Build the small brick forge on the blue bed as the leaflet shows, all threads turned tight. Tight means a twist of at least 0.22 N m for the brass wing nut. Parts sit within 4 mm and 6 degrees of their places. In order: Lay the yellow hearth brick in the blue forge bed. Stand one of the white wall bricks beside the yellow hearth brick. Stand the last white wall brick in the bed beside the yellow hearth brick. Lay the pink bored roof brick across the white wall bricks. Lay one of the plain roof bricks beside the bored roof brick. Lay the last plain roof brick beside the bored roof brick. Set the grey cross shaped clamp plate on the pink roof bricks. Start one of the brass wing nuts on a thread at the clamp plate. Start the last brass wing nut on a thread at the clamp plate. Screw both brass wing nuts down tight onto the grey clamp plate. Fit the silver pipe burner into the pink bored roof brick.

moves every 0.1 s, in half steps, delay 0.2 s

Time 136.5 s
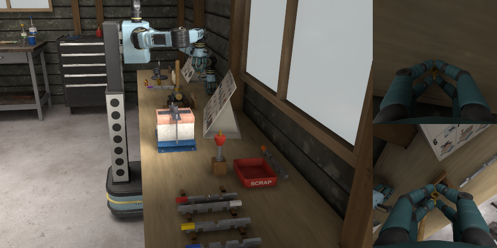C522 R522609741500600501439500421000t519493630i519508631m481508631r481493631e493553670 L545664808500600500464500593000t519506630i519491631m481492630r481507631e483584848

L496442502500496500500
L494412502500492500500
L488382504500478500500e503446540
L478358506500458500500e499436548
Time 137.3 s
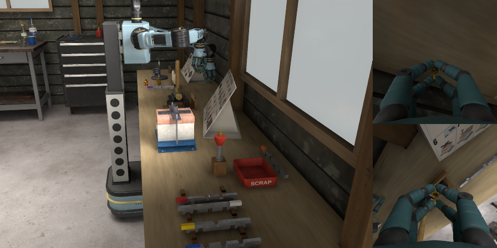C522 R522609741500600501439501421000t519493630i519508631m481508631r481493631e493554670 L541637809501600500442501581000t519506630i519491630m481492630r481507631e482571859

L452420513500392502500
L452426515500392502500
L452428513498392502500
L452430513498392502500
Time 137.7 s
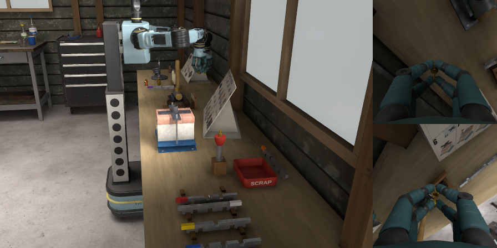C522 R522609741500600501439501421000t519493630i519508631m481508631r481493631e493554670 L533620811501600500404501529000t519506630i519491630m481492630r481507631e479565866

R496498500 L450432513500392502500
L452432515500392502500
L452432513500392502500e480474524
L452432513500392502500e482468520
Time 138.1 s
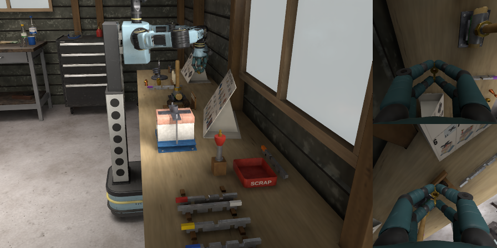C522 R522609741500600501439501421000t519493630i519508631m481508631r481493631e493554670 L526609813501600500405501470000t519506630i519491630m481492630r481507631e475562871

L452432513500392502500
Rt500510496r500520488 L452432513500394502500
L454434513500398502500
L456440513500404502500
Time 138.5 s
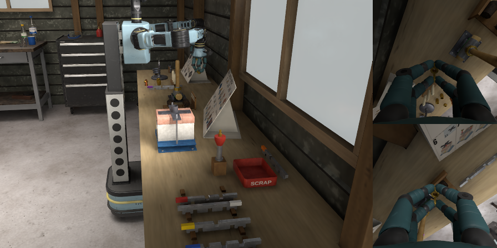C522 R522609741500600501439500421000t519493630i519508631m481508631r481493631e493554670 L519598815501600500438500421000t519506630i519491630m481492630r481507631e472557875

L462448511500418502500
L468458508500434502500e486472510
L478468504500452500500e488466506
L486480502502470500500e490472506
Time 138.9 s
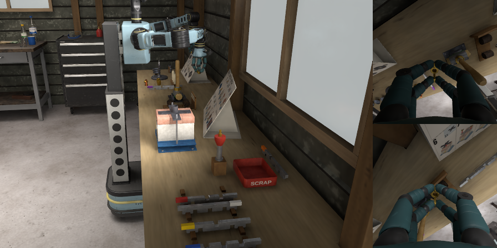C522 R522609741500600501439500421000t519493631i519508631m481508631r481493631e493554670 L512589817500600499483500402000t519506630i519491630m481492630r481507631e469553877

L492490500500484500500e494480502
hold
L496498500
hold
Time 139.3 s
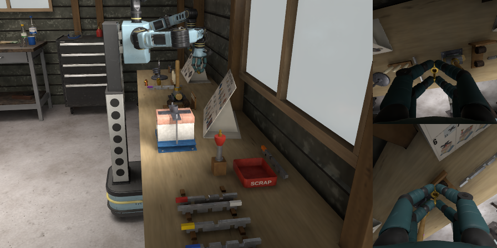C522 R522609741500600501439500421000t519493631i519508631m481508631r481493631e493553670 L511587817500600500496500400000t519506630i519491630m481492630r481507631e468549878

hold
B498497500
B492491500
B482482500
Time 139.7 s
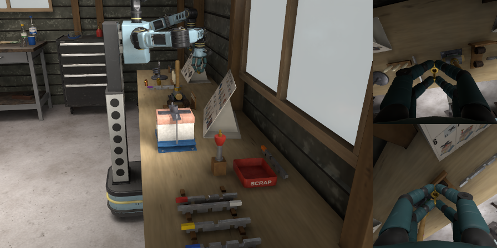C522 R522609741500600500439500421000t519493631i519508631m481508631r481493631e493553670 L511587817500600499496499400000t519506630i519491630m481492630r481507631e467549878

B472472499
B463464499
B457458499
B454455499
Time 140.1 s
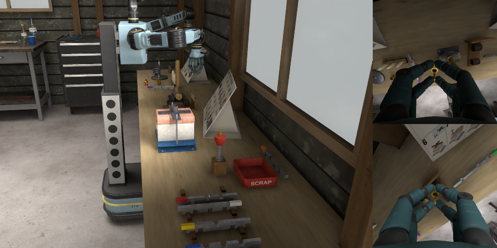C522 R513609730500600500439500421000t519493631i519508631m481508631r481493631e484553657 L502587806500600499496499400000t519506630i519491630m481492630r481507631e459549866

B454454499
B455455499
B459459499
B465465499
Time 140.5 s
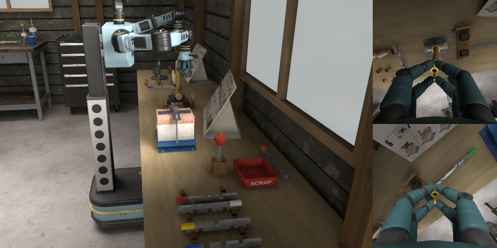C522 R495609705500600501439501421000t519493631i519508631m481508631r481493631e468553636 L484587781500600500496500400000t519506630i519491630m481492630r481507631e443549845

B473473500
B481482500
B491492500
B498495500
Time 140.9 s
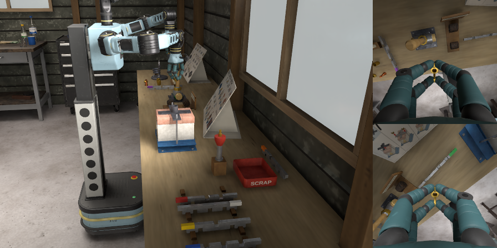C522 R486609692500600501439501421000t519493631i519508631m481508631r481493631e458554623 L475587768500600500496500400000t519506630i519491630m481492630r481507631e433549831

B500489500
B499479500
B497470499
B495461499
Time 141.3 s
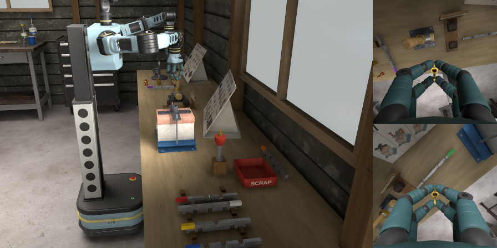C522 R487609689500600500439500421000t519493631i519508631m481508631r481493631e457554618 L476588766500600499496499400000t519506630i519491630m481492630r481507631e433549826

B494453499
B494447500
B494442500
B494438500
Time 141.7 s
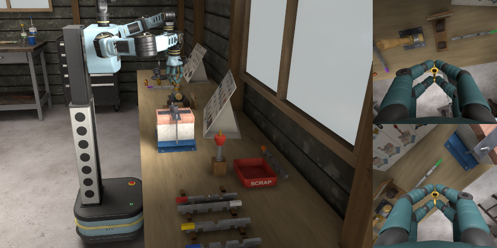C522 R486609667500600500439501421000t519493631i519508631m481508631r481493631e457553599 L476587744500600500495500400000t519506630i519491630m481492630r481507631e433549808

B494435499
B493433499
B492432499
B493433499
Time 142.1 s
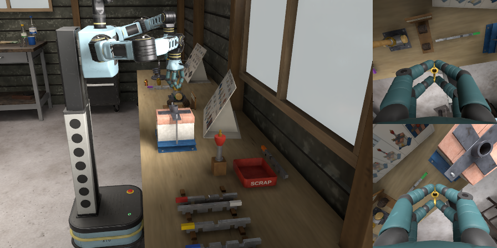C522 R488609640500600500438500421000t519493631i519508631m481508631r481493631e458553572 L477587716500600500495500400000t519506630i519491630m481492630r481507631e435549781

B493436499
B494440499
B494445500
B495451500
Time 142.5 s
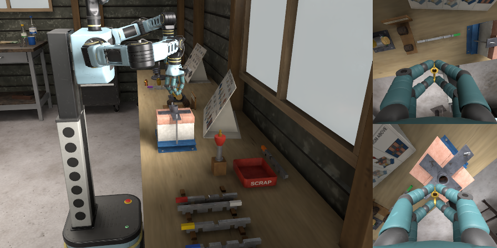C522 R488609613500600501438501421000t519493631i519508631m481508631r481493631e459554545 L478587689500600500495500400000t519506630i519491630m481492630r481507631e436549754

B495458500
B496465499
B497474500
B499483500
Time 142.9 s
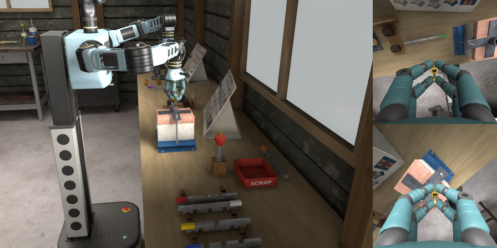C522 R489609597500600501438501421000t519493631i519508631m481508631r481493631e459553527 L479587674500600500495500400000t519506630i519491630m481492630r481507631e436549736

hold
hold
hold
hold
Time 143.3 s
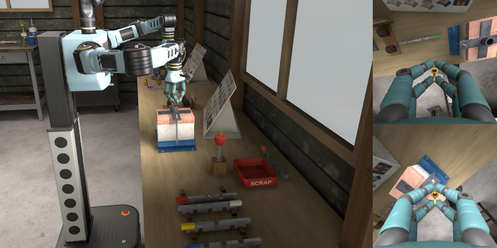C522 R489609594500600501438500421000t519493631i519508631m481508631r481493631e460553523 L479587670500600500495500400000t519506630i519491630m481492630r481507631e436549732

Rr500519490
hold
Lt500490496i500519490r500481490
hold
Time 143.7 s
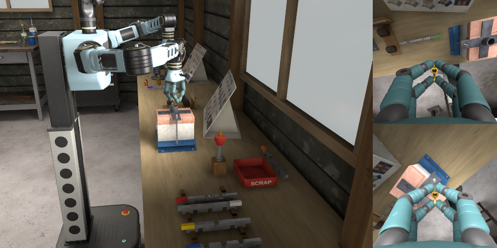C522 R489609594500600501438501421000t519493631i519508631m481508631r481493631e459553523 L479587670500600500495500400000t519506630i519491630m481492630r481507631e436549732

hold
hold
hold
hold
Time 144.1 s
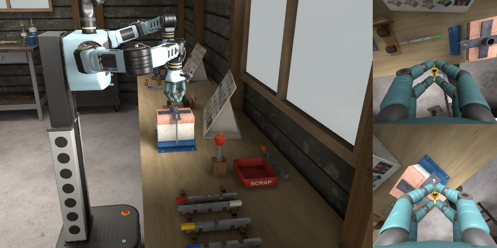C522 R489609594500600500438500421000t519493631i519508631m481508631r481493631e459553523 L479587670500600500495500400000t519507631i519492630m481492630r481507631e436549731

R500516498 L500514482
R502534498 L503532464
R504546496500502498500 L507558436
R506544496 L511576414502500500500
R502532496 L512592396
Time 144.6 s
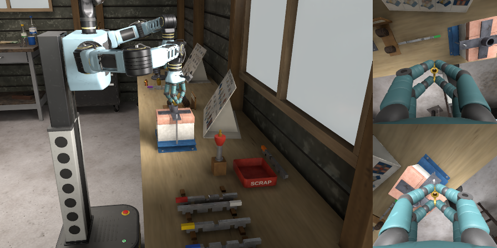C522 R489613594500600500438501421000t519493631i519508631m481508631r481493631e460555523 L480591665500600500495500400000t519507631i519492630m481492630r481507631e439551729

R500518498 L512600386
R498508498 L512596392
L508586402500500498500e545534423
L507570422e533526435
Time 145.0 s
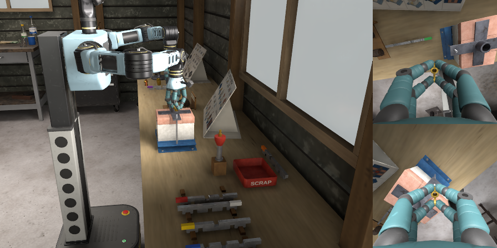C522 R490618593501600500437501422000t519493631i519508631m481508631r481493631e460557523 L482607648499600501495501400000t519507631i519492630m481492630r481507631e449556716

L503554440e523520448
L501534462e513516468
L500518480e508508482
L500506492
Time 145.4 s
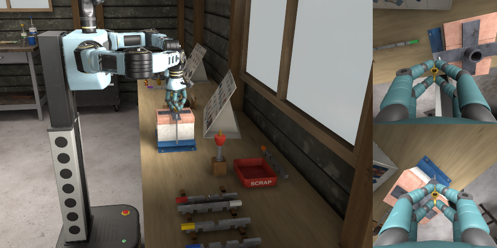C522 R490618593501600500438501422000t519493631i519508631m481508631r481493631e460557523 L484616638499600502495502400000t519507631i519492630m481492630r481507631e454560707

hold
hold
hold
hold
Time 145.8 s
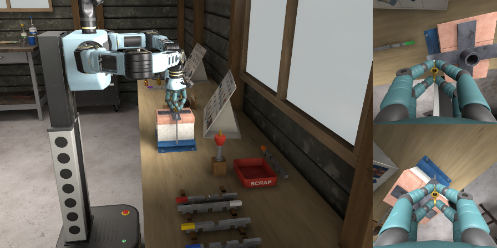C522 R490618593501600501438501422000t519493631i519508631m481508631r481493631e460557522 L484618636500600501495501400000t519507631i519492630m481492630r481507631e454560706

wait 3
Rt500510496m500479488
R496498504 L496500502
hold
hold
L498500502
hold
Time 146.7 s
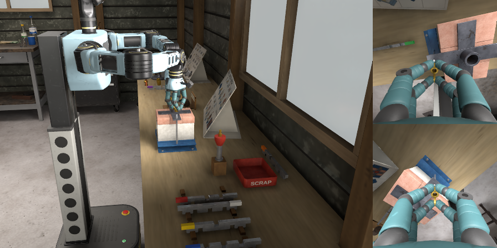C522 R490618593501600501438501422000t519493631i519508631m481507631r481493631e460557523 L484618636500600501495501400000t519507631i519492630m481492630r481507631e454560706

hold
R498502500498496500500 L498500502500496500500
R500504502498488500500 L498504504498492498500
R500508502496482502500 L500508504496488498500
R500510502498482502500 L500510504496488498500
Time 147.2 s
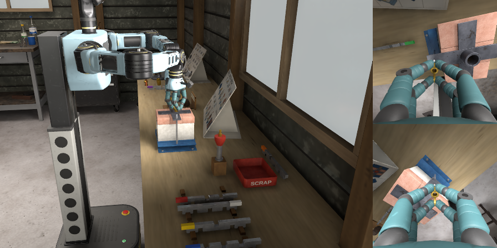C522 R490618593501600500440500420000t519493631i519508631m481507631r481493631e460557523 L484618636500600501497501400000t519507631i519492630m481492630r481507631e454560706

R500512502498486502500 L500510504496490500500
R498512502 L498512502
R498512502 L498512502
R496512502 L498514502
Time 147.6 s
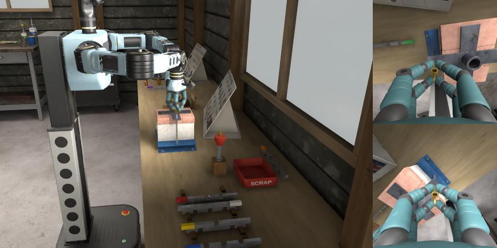C522 R491620593500600499446499416000t519493631i519508631m481507631r481493631e461558524 L484620637501600499503499400000t519507631i519492630m481492630r481507631e454562708

R498514500 L498514502
R498514500 L498514500
R498514500 L498514500
R498514500500498498500 L498514500
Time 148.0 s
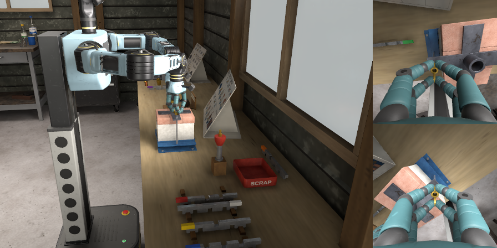C522 R490623593500600499447499415000t519493631i519508631m481507631r481493631e461559524 L484623637500600499503499400000t519507631i519492630m481492630r481507631e454563708

R498512500 L498512502
R496510502 L496510502
R496506502500500500500 Lt500489494
hold
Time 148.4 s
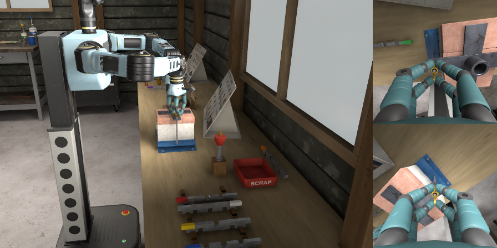C522 R490625593500600499447499415000t519492631i519508631m481507631r481493631e461560524 L484625637500600499503499400000t519507631i519492630m481492630r481507631e454564708

R498502500
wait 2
R498502500500546500500t500512494i500480489m500477486r500523487 L498500502500546500500t500487494i500521488m500521489r500478487
R498500500500592500500t500515492i500476486m500474483r500526484e502498504 L498500502500592500500t500485493i500524486m500524487r500475485e500502500
R498500500500630498500m500473483 L496500502500628500500t500484492i500525485m500524486r500475484
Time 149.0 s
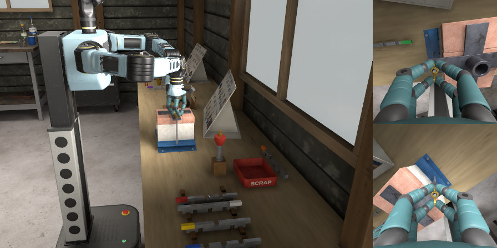C522 R490625593500600499444499417000t519492631i519507631m481507631r481493631e461560524 L484625637500600499499499400000t519507630i519492630m481492630r481507631e454564707

R498500500498644498500r500527483 L496500502500642500500r500474484e502496496
R498500500498648500500 L496500502500646500500
R498500498500648500500 L498500502500646500500
R498500498500648500500e500500500 L498500502500646500500e502494496
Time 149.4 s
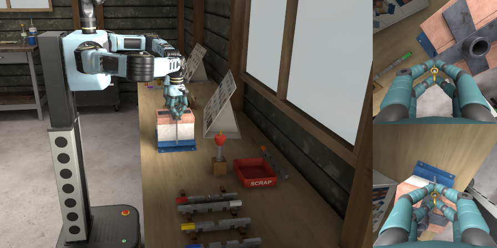C522 R490625593500600499405500468000t519493630i519507631m481507631r481493631e461560524 L484625637499600499439499421000t519506630i519492630m481492630r481507631e454564707

R498500498500646498500 L498500502500646500500
R498500498498646500500 L498500502500648500500
R496500498500646500500 L498500502500648500500e502494496
R496500498500648500500e500502498 L498500502500648500500
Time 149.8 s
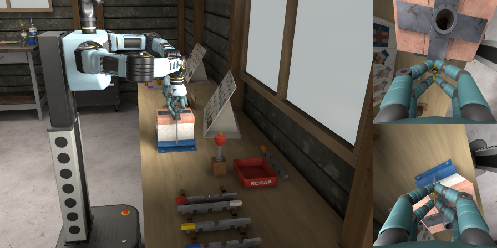C522 R490625593500600500412500548000t518493630i519507631m481507631r481493631e461560524 L484625637499600500400499490000t519506630i519492630m481492630r481507631e454563707

R496500498500648500500 L498500502500648500500
R496500498498648500500 L498500502500646500500
R496500498500648500500e500500498 L498500502500646500500
R496500498500648500500 L498500502500646500500
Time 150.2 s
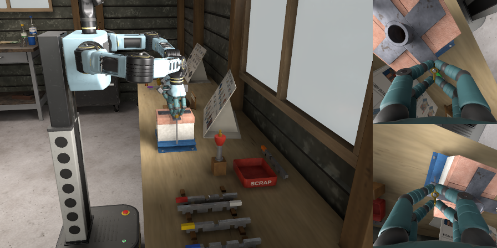C522 R490625593499600500486500599000t518493630i519508631m481507631r481493631e460561523 L484625637499600501433499574000t519506630i519492630m481492630r481507631e454562707

R494500500500648500500 L498500502502648500500
R494500500500648500500 L498500502502648500500e502492496
R494500500500646500500 L498500502502648500500
R494500500500646500500e502498502 L498500502500646500500
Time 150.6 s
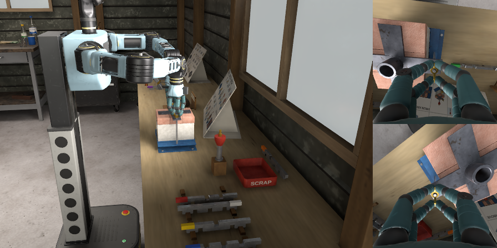C522 R490625593500600500555500584000t518493630i519508631m481507631r481493631e460561523 L484625637500600501498499600000t519506630i519492630m481492630r481506631e454562706

R496500500500646500500 L498500502500646500500
R496500500500648500500 L498500500500646500500
R496500502500648500500 L498500500500648500500
R496502502500648500500e504502504 L498500500500648500500e500494498
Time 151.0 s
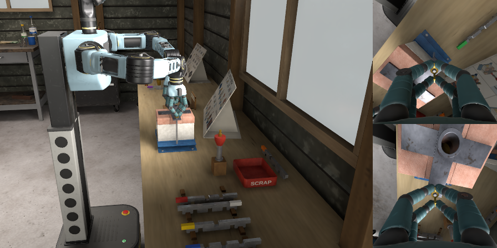C522 R490625593500600500599500517000t519493630i519508631m481508631r481493631e460561523 L484625637501600501572499569000t519506630i519492630m481492630r481507631e454561707

R496500502500648500500 L498500500500648500500
R496500502498648498500 L498500500502646500500
R496500502498648498500 L498500500500646500500
R498500502500646498500e504502506 L498500500500646500500
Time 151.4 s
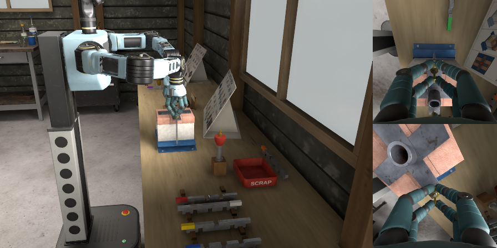C522 R490625593500600500572499431000t519493630i519507631m481507631r481493631e460561524 L484625637501600500599499484000t519506630i519492630m481492630r481507631e454561707

R498500500500640500500t500511495i500481490m500479488r500520489 L498500500500640500500t500489494i500520489m500519490r500480488
R498498500500602500500t500504499i500493497m500493497r500507497 L498498500500602498500t500496498i500507497m500507497r500493497
R498496502t500499500i500501500m500501500r500499500 L498496502500558498500t500501500i500499500m500499500r500501500
R496488502t500497500i500503500m500503500r500497500 L498488502t500503500i500497500m500497500r500503500
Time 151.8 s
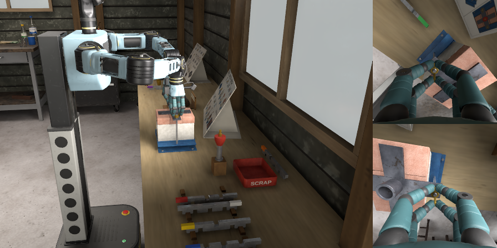C522 R490625593500600499511499401000t519493631i519507631m481508631r481493631e461562524 L484625637501600500565499424000t519506630i519492630m481492630r481507631e454561707

R496480502500500500500t500495500i500505500m500505500r500495500 L498480502500502500500t500505500i500495500m500495500r500505500e502486500
R496474500500474500500t500494500i500507500m500506500r500492500e500492500 L496474502500474500500t500508500i500494500m500493500r500507500e500482498
R498476500500442500500i500505500r500494500e500488498 L496476502500442500500t500506500i500494500m500495500r500506500e500486500
R498484500500404500500m500503500 L496484502500402500500i500498500r500504500e500494500
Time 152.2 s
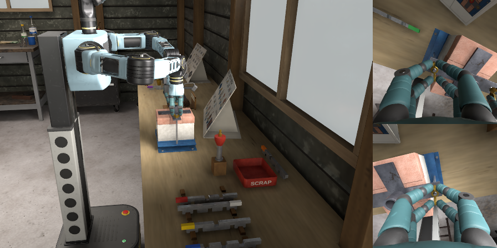C522 R490623593500600499498499400008t519488631i519512631m481513631r481488631e461561524 L484623637501600499555499416009t519512631i519487631m481487631r481512631e454560707

R498490500500374500500 L498490502500374500500e500494500
R498496500500356500500 L498498500500354500500e502496494
R498498500500348500500 L498500500500348500500
R498500500500344500500 L498500500500344500500
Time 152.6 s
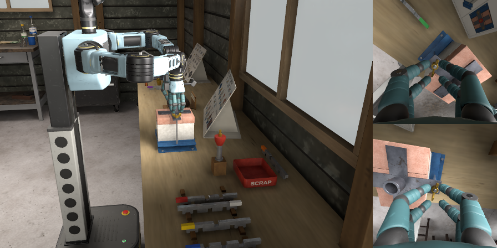C522 R490621593501600499556499417014t519485631i519515631m481516631r481485631e460559524 L484621637501600500593499463015t519515630i519484631m481484631r481516631e454558707

R498498500500344502500e502502500 L498498500500344500500
R498498500500344502500 L496498502500344500500
R498498502500344502500 L496500502500344498500e502496494
R498500502500344500500e502498504 L498500502500344498500
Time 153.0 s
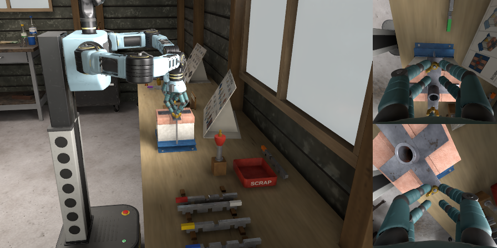C522 R490621593500600500599500490014t519485631i519515631m481516631r481484631e460560523 L484621637501600501588499548015t519515630i519484631m481484631r481516631e454559707

R498500502500344500500 L498500500500344498500
R498498500500344500500 L498498500498344500500
R498500500500346502500e504498502 L498500502498348500500
R498506500500360502500 L498506502498360500500
